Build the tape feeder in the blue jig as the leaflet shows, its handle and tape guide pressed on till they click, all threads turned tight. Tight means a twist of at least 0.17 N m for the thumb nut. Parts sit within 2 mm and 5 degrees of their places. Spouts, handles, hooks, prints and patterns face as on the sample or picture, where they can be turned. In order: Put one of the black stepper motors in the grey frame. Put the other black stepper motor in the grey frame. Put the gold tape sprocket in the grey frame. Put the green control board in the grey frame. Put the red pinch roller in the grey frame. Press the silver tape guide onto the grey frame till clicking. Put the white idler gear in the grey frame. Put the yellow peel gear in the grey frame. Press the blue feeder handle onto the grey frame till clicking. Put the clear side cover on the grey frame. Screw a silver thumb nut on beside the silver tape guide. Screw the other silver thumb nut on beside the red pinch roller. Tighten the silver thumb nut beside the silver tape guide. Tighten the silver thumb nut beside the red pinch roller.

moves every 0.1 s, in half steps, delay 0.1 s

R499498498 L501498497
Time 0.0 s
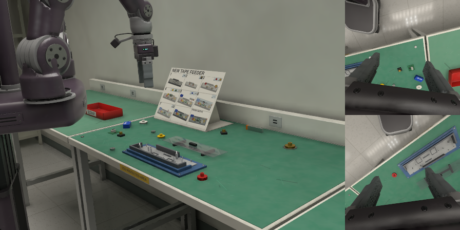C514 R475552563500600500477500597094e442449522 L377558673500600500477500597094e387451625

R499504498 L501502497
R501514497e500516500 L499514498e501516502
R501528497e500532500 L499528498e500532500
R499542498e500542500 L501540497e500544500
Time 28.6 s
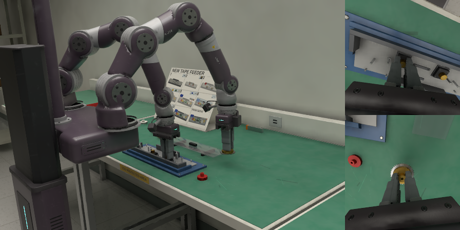C514 R542615572500600500553500585015e507499555 L488625588500600500427500568012e458506594

L496498500
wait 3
L496498500500500500510
L496498500500500500508
hold
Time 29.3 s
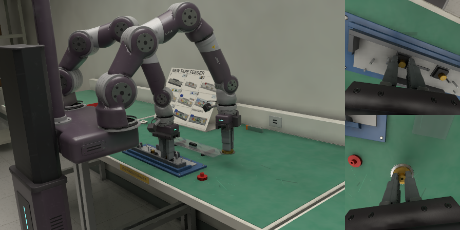C514 R542615572500600500553500585015e507499555 L488626588500600500426500568022e458506594

hold
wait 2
R496496500 L498496501
R486494502 L498486501
R469492505 L496474502500500500524
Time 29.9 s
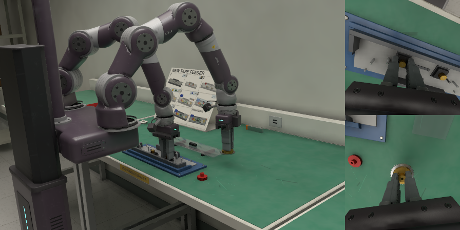C514 R542615572500600500553500585015e507499555 L488625588500600500426500568020e458506594

R445492510 L488462517
R423494513 L475456538500502500500
R406496516 L459466565
R401498519 L448482583500504500500
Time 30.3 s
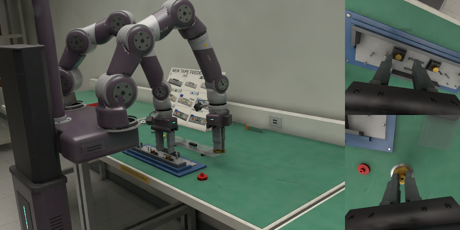C514 R532614573500600500553500585015e502496557 L486619592500600500427500568044e454500597

R400498517 L443494592
R400500517 L442498595501504502500
R410504515 L442500595
R424508513 L440500595503504501500
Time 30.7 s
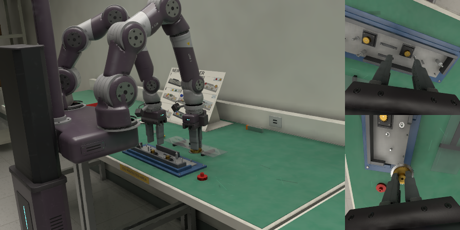C514 R512614577501600500553500585015e492492561 L476616611500600499428501570044e448495609

R451510509 L442498595502504499500
R473512504 L442498595
R489508501 L444500594501504502500
L442500595
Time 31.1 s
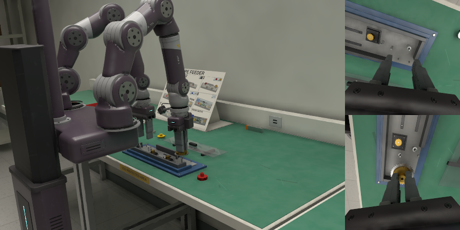C514 R502616579500600500553500585015e488492565 L466616628501600499430501571044e442493623

L442500595503504501500
L442500595503504501500
L442500595503504501500
L442500595503504501500
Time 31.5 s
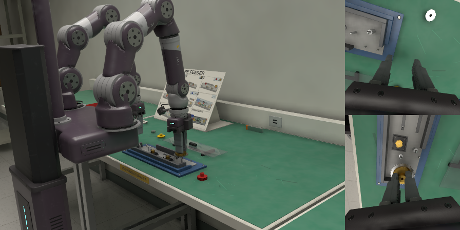C514 R501617580500600500553500585015e488493566 L453617651500600499432501573044e434494637

L444500594503504501500
L444498594503504501500
L443498596
L443500596501504502500
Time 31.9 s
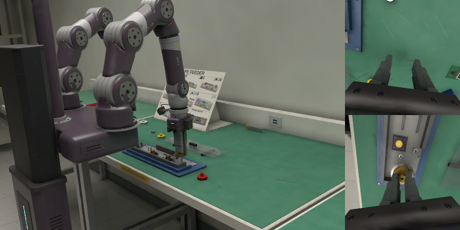C514 R501617580500600500553500585015e488493566 L441617670501600499434501575044e425495648

L443500596
L442500595503504501500
L442500595503504501500
L446504593503504501500
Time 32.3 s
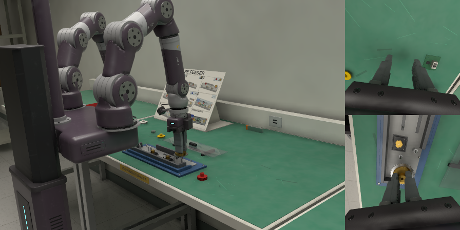C514 R501617580500600500553500585015e488493566 L430617691501600499436501577044e416499659

L451512582503504501500
L462518566
L474520540501502502500
L489518518
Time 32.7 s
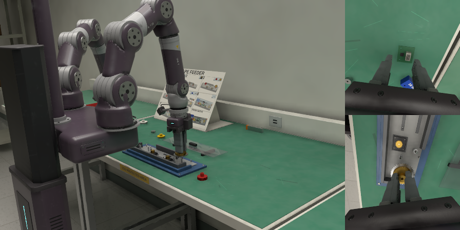C514 R501617580500600500553500585015e488493566 L420619708501600499438501578044e410507667

L497512503503502501500
hold
L499498498
hold
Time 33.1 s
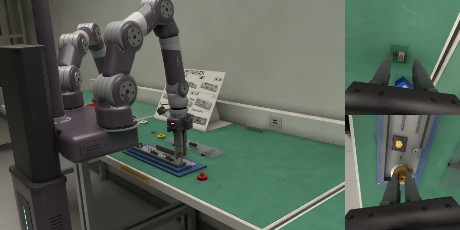C514 R501617580500600500553500585015e488493566 L419622710500600500439500579044e409509669

hold
hold
L503496497
R501500497
L503496497
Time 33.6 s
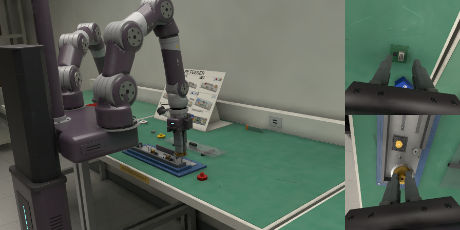C514 R501617580500600500553500585015e488493566 L419622711500600500439500579044e410509669

hold
R500498496
hold
R501502497
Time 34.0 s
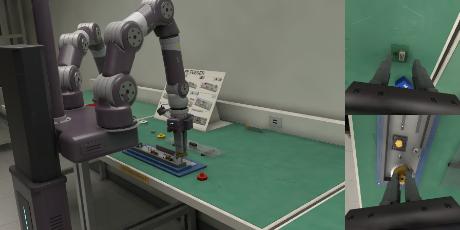C514 R501618579500600500553500585015e488493566 L419622710500600500439500579044e410509669

R502512499
R503518501
R503516501
R500508500
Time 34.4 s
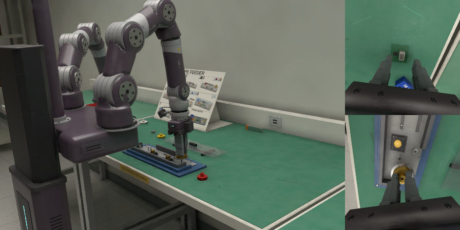C514 R501620580500600500553500585015e489495567 L419622710500600500439500579044e410509669

R499502498
hold
R499500498
hold
R499498498
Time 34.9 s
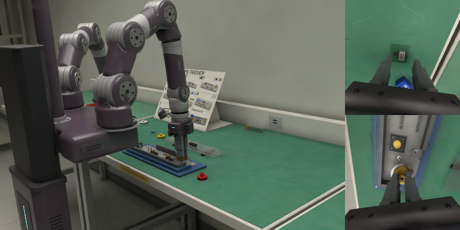C514 R501621580500600500553500585015e490496568 L419621710500600500439500579044e410509669

hold
R498498496
R499498494
hold
R500498496
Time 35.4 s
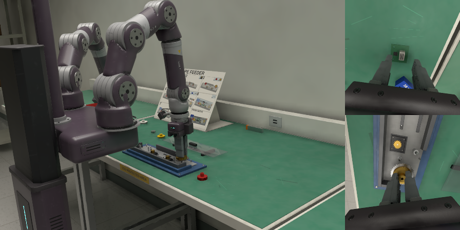C514 R501621580500600500553500585015e490496568 L419622710500600500439500579044e410509669

R503498497
R501500497
R499504498
R499508498
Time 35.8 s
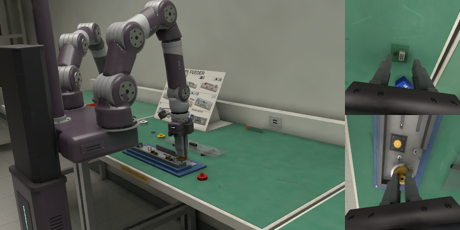C514 R501621580500600500553500585015e490496568 L419622710500600500439500579044e410509669

hold
hold
hold
R499506498 L498520495500496500497
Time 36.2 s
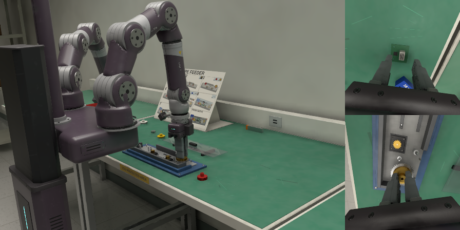C514 R501623580500600500553500585015e491497568 L419622710500600500439500579044e410509669

R499514498 L499540494500492500500
R499516498 L499542494500492500500
R499510498 L500524496502492499500
R501506497 L498510495
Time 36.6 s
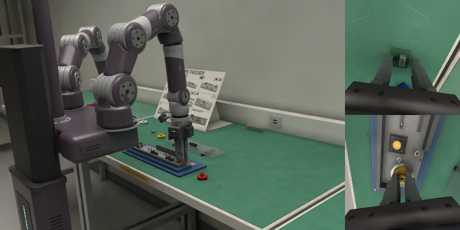C514 R501625580500600500553500585015e492499570 L419627710500600499436500577041e410514671

L498502496
hold
hold
hold
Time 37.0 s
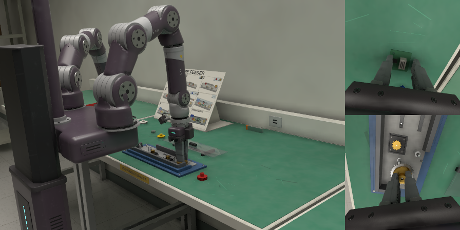C514 R501626580500600500553500585015e492500570 L419630710500600500434500575041e410515672

R499500498500500500510 L499498498500500500460
R499500498500500500507
hold
hold
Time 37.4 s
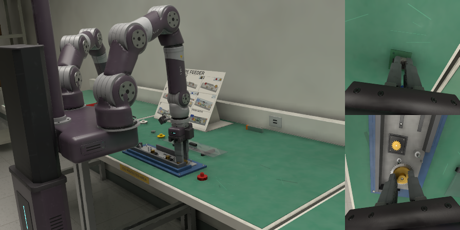C514 R501626580500600500553500585022e492500570 L419630710500600500434500575012e410515672

L500498496
hold
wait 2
R501496497 L499496498
R501488497 L499486498
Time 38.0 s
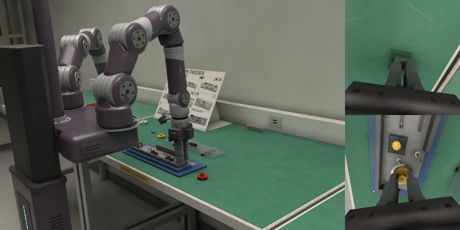C514 R501626580500600500553500585022e492500570 L419630710500600500434500575012e410515672

R500478496500500500522 L502474495
R505464482500502500500 L510458482500502500500
R515458465500506500500 L519450465500504500500
R532468439500508500500 L533454441
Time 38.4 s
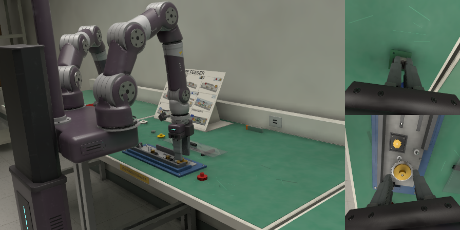C514 R502622579500600500553500585044e491497568 L420625708500600500434500575012e410511670

R543482421500510500500 L545466420500502500500
R547494410500512500500 L552478411498504501500
R547500410499514498500 L553486410
R540508420499514498500 L553490408497504499500
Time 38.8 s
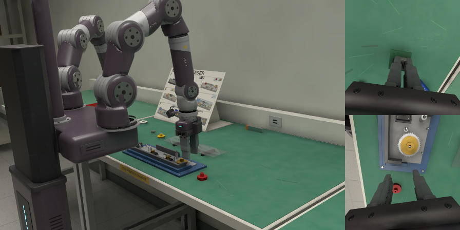C514 R508617567500600501558500581044e495492555 L427619696500600501436499577012e416501660

R534514434498512501500 L552490411
R522516457498510501500 L546492418499502498500
R511516475499506498500 L541492431499504498500
R502510490 L528494450
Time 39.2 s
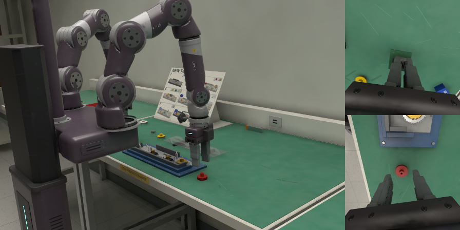C514 R517620551499600500566500575044e502494546 L439616675500600501438499578012e423496650

L518496468
L508498483
hold
hold
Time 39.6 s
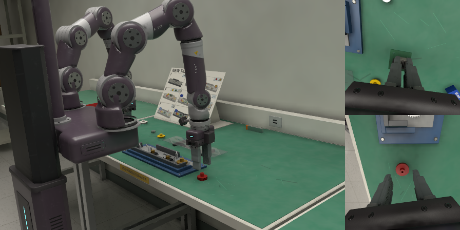C514 R517621550500600500567500574044e503496546 L443616668500600500439500579012e426495646

hold
hold
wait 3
R499522498500500500497
R497542499
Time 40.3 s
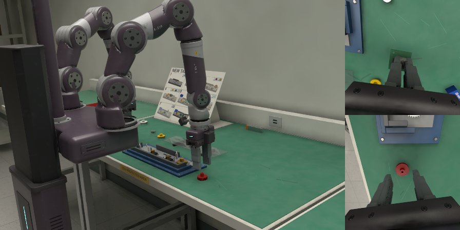C514 R517621550500600500567500574044e503496546 L443616668500600500439500579012e426495646

R498540501
R500524500e506524504 Le501500502
R497512499 L497500499
hold
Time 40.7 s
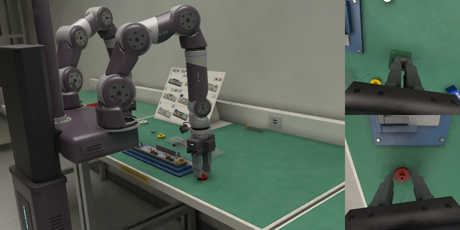C514 R517629550500600500567500574041e507502547 L443616668500600500439500579012e426495646

hold
R499500498500500500460
hold
hold
